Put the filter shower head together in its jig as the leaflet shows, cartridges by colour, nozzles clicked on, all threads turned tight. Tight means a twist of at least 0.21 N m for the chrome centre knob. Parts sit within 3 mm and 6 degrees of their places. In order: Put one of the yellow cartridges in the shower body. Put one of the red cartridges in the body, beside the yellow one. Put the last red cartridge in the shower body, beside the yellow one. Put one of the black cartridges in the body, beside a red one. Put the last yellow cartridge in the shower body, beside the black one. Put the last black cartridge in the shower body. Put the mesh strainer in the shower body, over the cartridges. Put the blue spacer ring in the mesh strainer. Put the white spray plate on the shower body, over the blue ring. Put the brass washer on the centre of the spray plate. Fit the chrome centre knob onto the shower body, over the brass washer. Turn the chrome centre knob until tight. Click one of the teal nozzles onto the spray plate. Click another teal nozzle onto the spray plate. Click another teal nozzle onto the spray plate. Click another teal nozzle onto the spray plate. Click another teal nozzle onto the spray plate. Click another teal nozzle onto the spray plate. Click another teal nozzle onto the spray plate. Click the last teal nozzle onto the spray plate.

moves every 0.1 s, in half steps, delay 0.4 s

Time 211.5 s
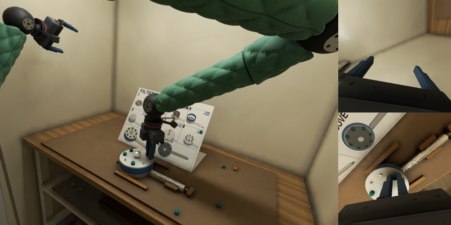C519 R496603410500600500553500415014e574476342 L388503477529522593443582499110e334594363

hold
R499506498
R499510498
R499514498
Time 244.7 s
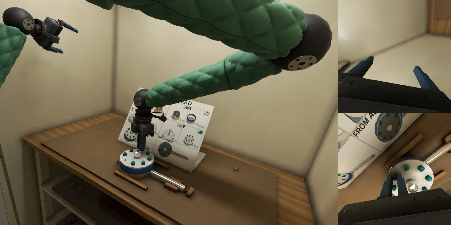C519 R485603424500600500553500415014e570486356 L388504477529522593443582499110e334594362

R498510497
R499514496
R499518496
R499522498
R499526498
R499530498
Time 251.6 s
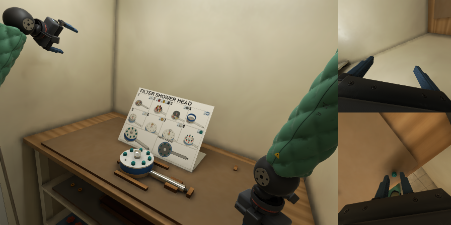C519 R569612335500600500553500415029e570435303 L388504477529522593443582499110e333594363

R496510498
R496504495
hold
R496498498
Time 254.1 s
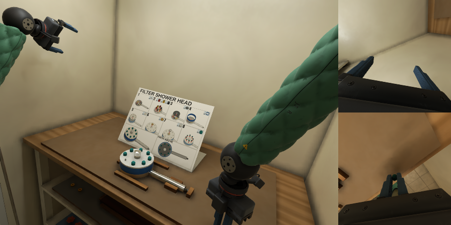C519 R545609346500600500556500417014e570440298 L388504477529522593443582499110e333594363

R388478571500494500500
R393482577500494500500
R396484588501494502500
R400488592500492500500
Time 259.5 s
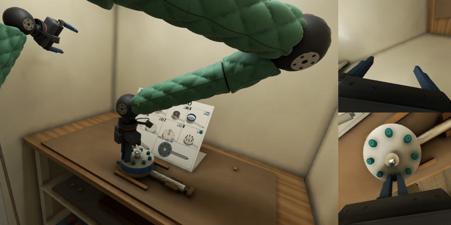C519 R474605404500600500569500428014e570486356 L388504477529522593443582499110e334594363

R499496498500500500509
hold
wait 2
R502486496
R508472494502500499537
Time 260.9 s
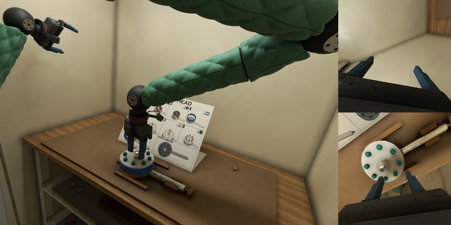C519 R488592399500600500569500428060e575469332 L388504476529522593443582499110e334594362

R535474486
R524482489
R511490494
R502494496
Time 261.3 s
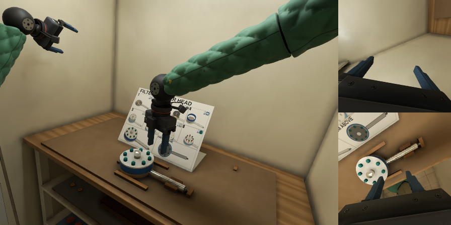C519 R505581393500600500569500428060e574457312 L388504476529522593443582499110e333594362

hold
hold
hold
hold
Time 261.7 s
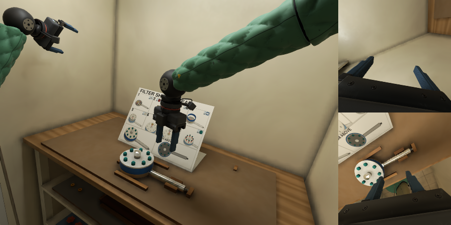C519 R510578391500600500569500428060e573454307 L388504477529522593443582499110e334594362

hold
hold
hold
hold
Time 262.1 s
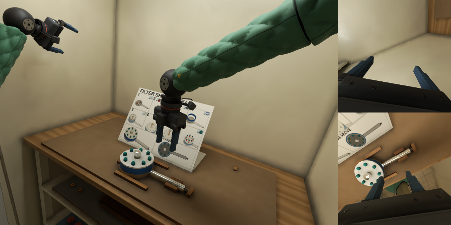C519 R510578391500600500569500428060e573454307 L388504477529522593443582499110e334594362

hold
hold
hold
hold
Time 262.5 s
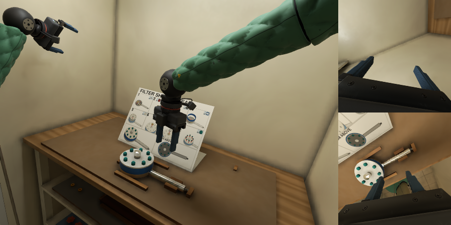C519 R510578391500600500569500428060e573454307 L388504477529522593443582499110e334594362

done
